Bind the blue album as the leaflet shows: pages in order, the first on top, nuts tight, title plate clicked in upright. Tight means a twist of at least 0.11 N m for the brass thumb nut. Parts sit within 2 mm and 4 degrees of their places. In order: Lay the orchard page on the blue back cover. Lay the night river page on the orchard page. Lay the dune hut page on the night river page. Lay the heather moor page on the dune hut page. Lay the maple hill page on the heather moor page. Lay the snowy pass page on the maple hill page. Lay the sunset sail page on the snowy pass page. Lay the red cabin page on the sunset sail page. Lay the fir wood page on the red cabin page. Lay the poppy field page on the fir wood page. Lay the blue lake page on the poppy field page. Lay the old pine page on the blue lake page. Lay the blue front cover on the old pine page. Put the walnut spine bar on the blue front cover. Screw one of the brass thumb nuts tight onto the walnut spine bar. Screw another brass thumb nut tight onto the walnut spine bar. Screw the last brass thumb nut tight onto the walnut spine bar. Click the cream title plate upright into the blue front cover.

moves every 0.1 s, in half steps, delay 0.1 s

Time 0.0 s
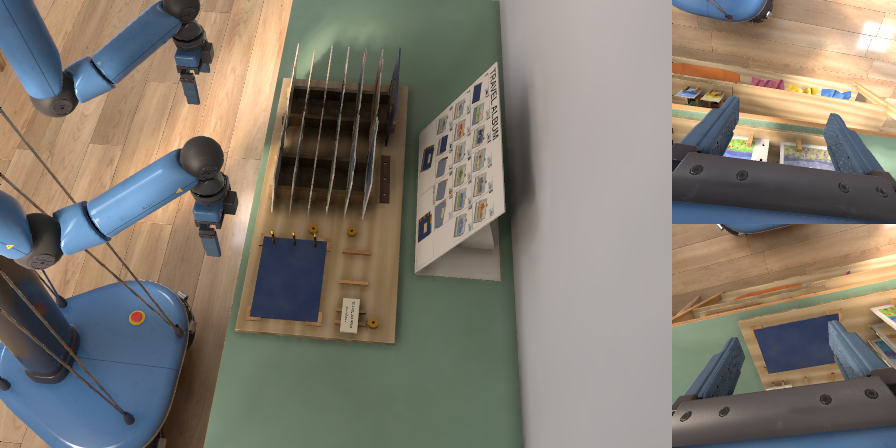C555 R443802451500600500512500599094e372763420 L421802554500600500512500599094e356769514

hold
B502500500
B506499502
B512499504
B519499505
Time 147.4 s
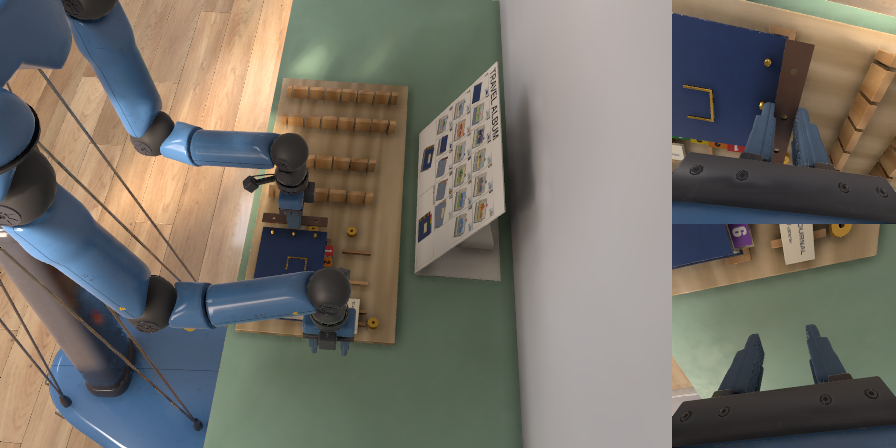C555 R499829401500600500600500491048e420784401 L478832480500600500509500600023e404788505

L494506477
L496510487
L499514496
L500516500
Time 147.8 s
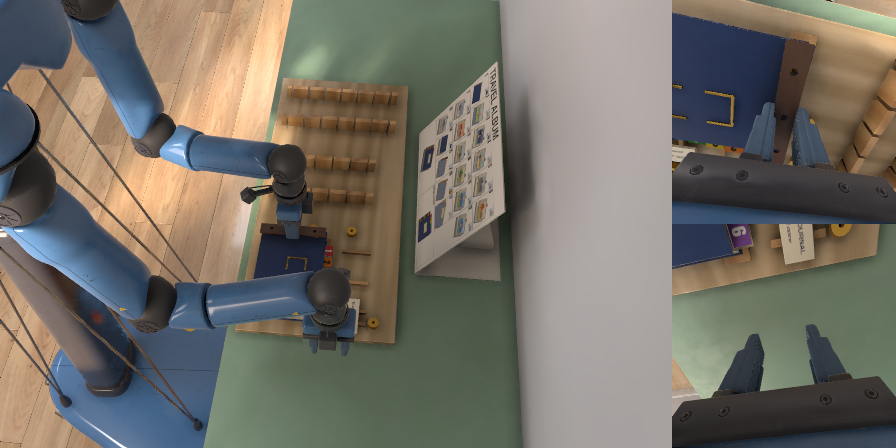C555 R499829401500600500600500491048e420784401 L478833473500600500508500600023e405788504

L500516502
L500514500
L500510500
hold
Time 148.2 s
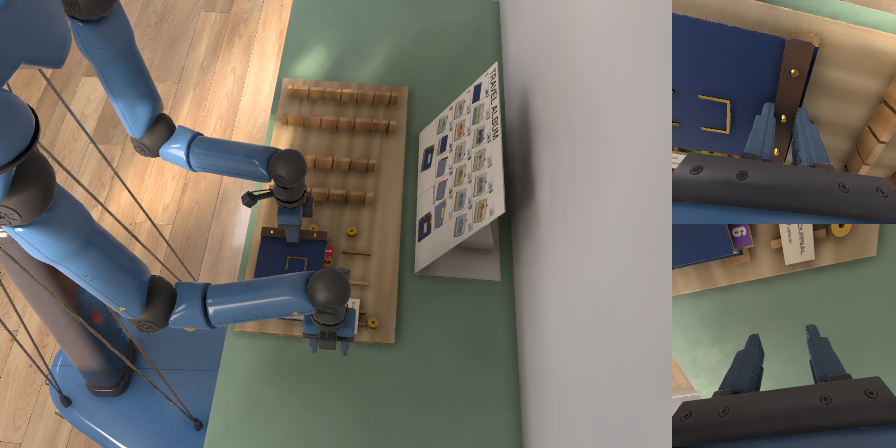C555 R499829401500600500600500491048e420784401 L478836473500600500508500600023e404788504

hold
hold
L500500500500500500511
hold
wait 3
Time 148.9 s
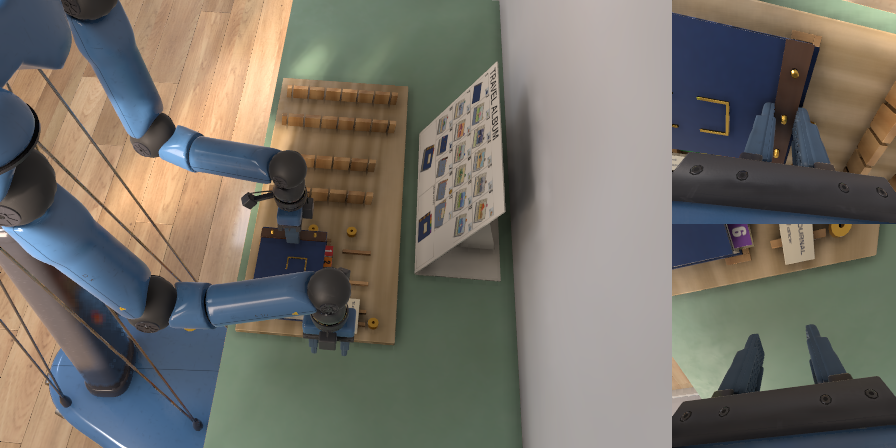C555 R499829401500600500600500491048e420784401 L478837473501600500508500600023e404788504

hold
L500496500
L500486500
L502476502500490500500
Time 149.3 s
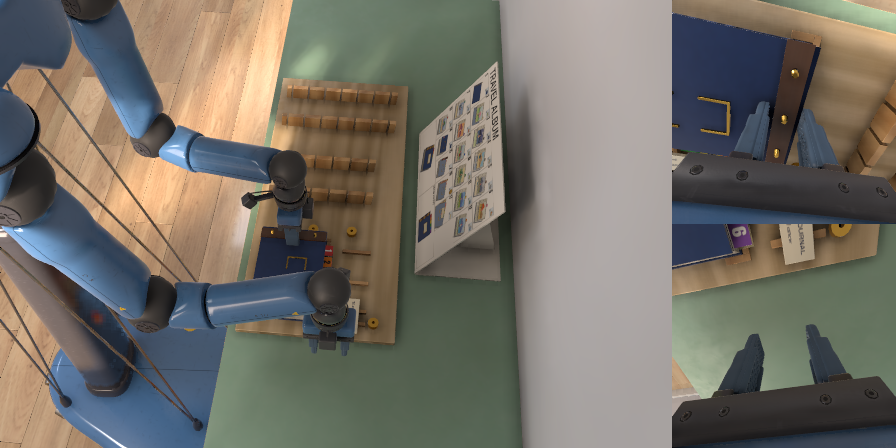C555 R499829401500600500600500491048e420784401 L478837473501600500508500600034e404788504

L505470507500474500500
L510470510500456500500
L516478515500438500500
L517488519500424500500
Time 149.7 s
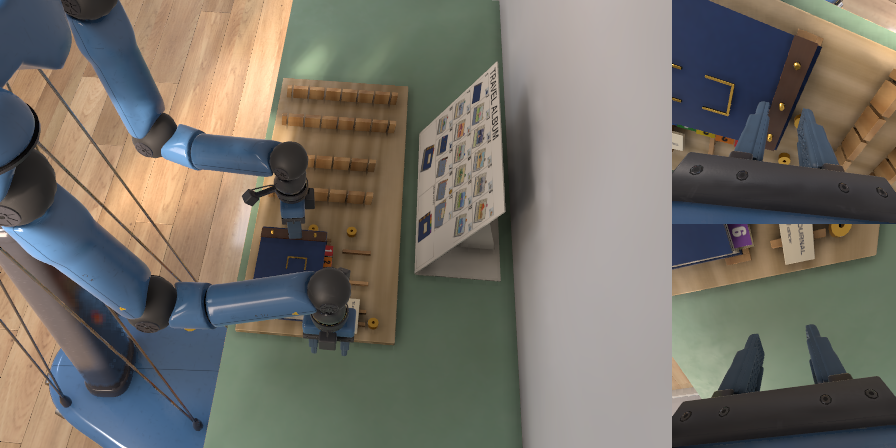C555 R499829401500600500600500491048e420784401 L479831474501600500488500599034e406788504

L519496520500414500500
L520502522500408500503
L520510522500408500500
L521520520500414500500
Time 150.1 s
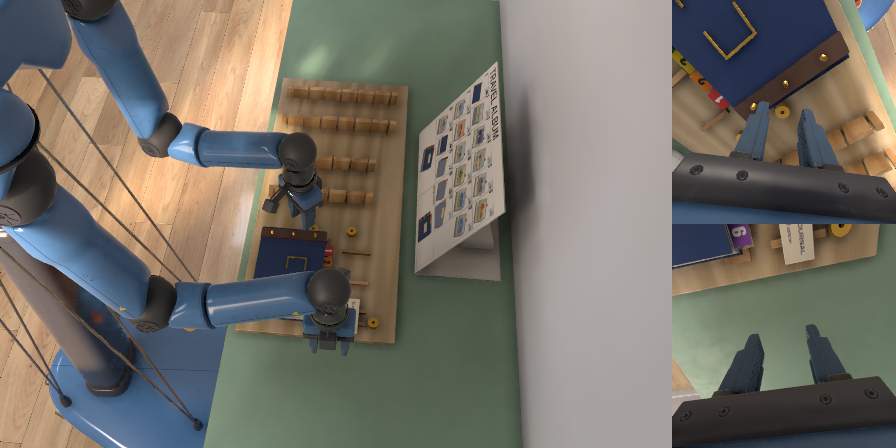C555 R499829401500600500600500491048e420784401 L483830479500600500431500572034e409787504

L519530518500422500500
L514538515500436500500
L508540512500454498500
L505532507500474498500
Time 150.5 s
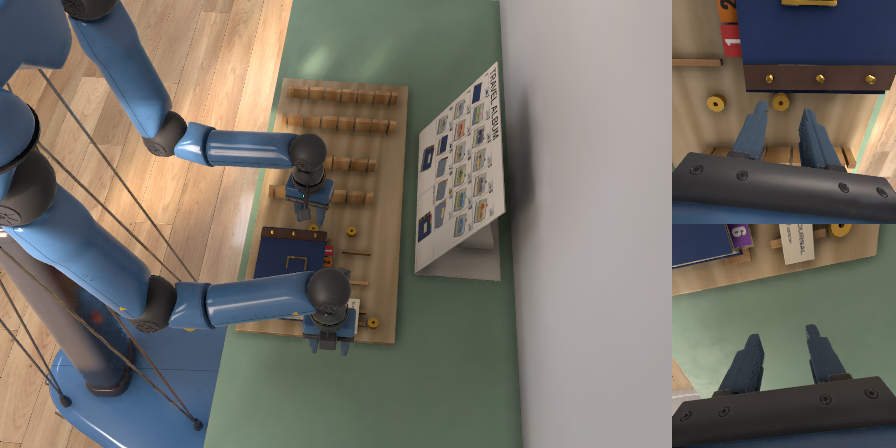C555 R499829401500600500600500491048e420784401 L487836483499600500402499521037e411787504

L502520502500490500500
L500510500
hold
hold
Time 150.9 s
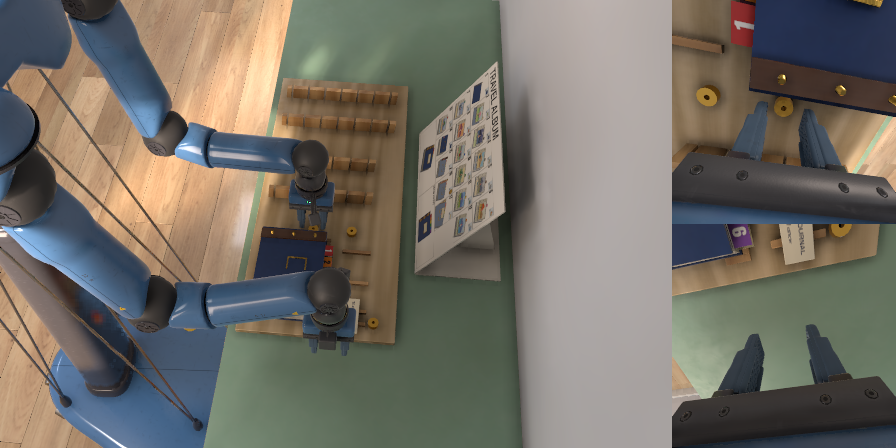C555 R499829401500600500600500491048e420784401 L488841484500600500400500509037e411787504

hold
L500506500
L500514498
L500522498
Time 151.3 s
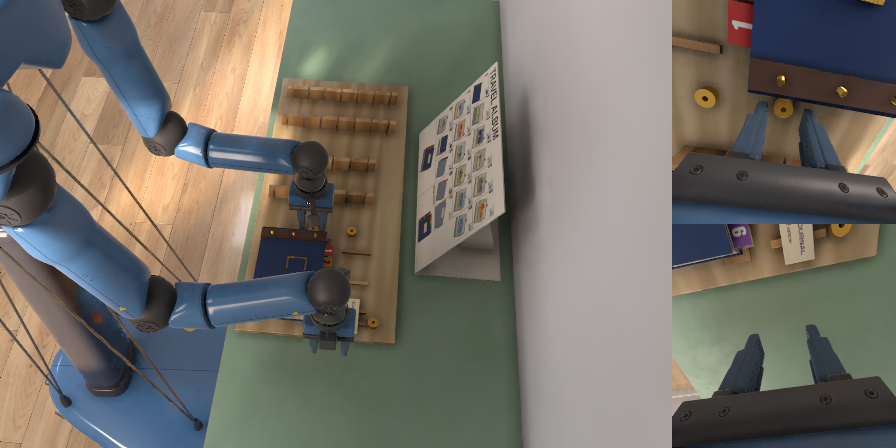C555 R499829401500600500600500491048e420784401 L488843484500600500400500509037e411787504

L500524500
L500518500
L500512500500500500463
hold
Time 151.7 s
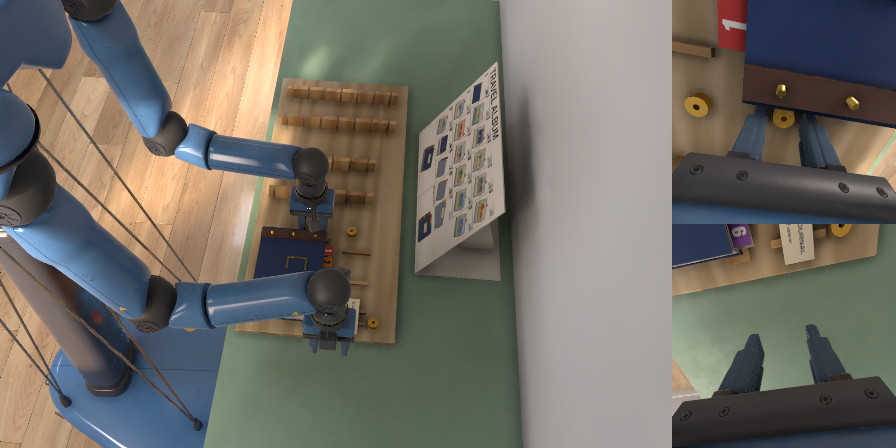C555 R499829401500600500600500491048e420784401 L488847484500600500400500509037e411787504

hold
hold
hold
hold
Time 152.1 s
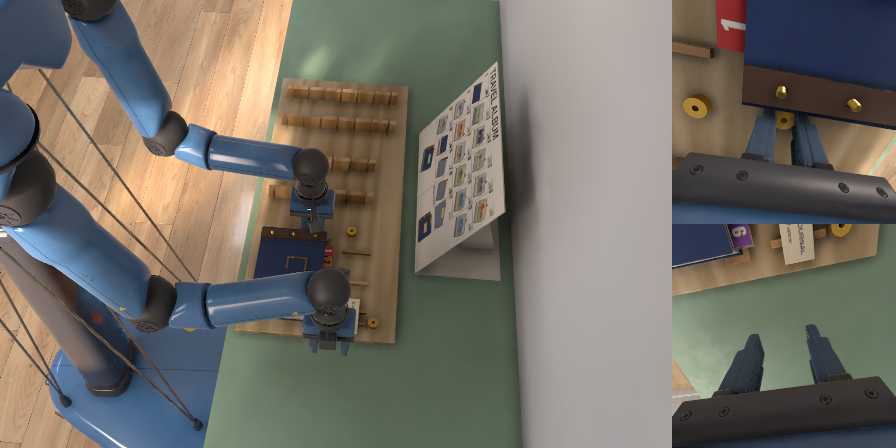C555 R499829401500600500600500491048e420784401 L488848484500600500400500509021e411787504

L500498500
L500488500
L498474500
L494458499500496500500
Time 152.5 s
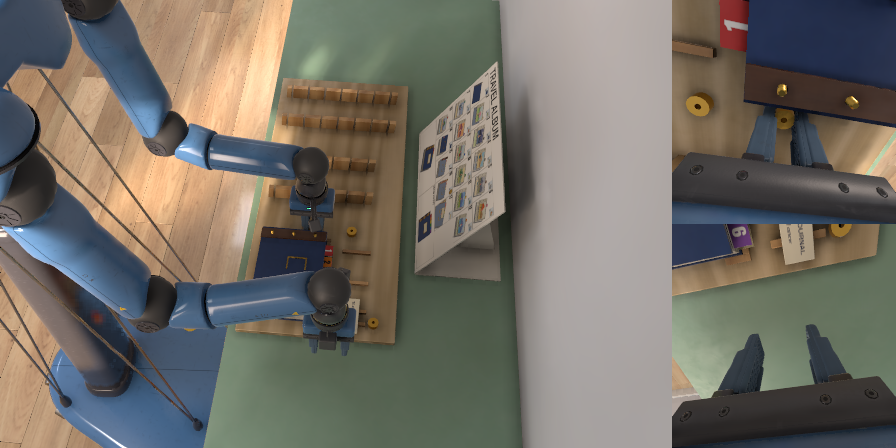C555 R499829401500600500600500491048e420784401 L488846484500600500400500509020e411787504

L487446496500488500500
L460442487500466500500
L433444479500444500500
L415458474500432500500
